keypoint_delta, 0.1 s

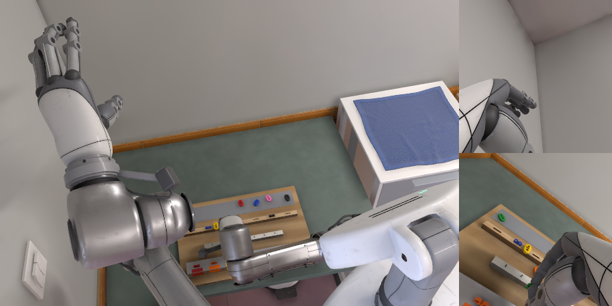R -90 1180 656, -1 100 0, -13 0 99, 0, tips 18 43 122, 19 58 124, 7 48 70, -11 45 62. L -214 383 492, -4 17 99, 37 92 -14, 104, tips 9 10 133, 25 -112 135, 6 -113 135, -11 -113 131. Base. Camera 1235, -6 76 65, 100 8 0

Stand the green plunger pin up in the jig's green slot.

R538501477503499499504499499t500505498i500497498m500500500r500500500 L500500500500500500500500500 B500500500
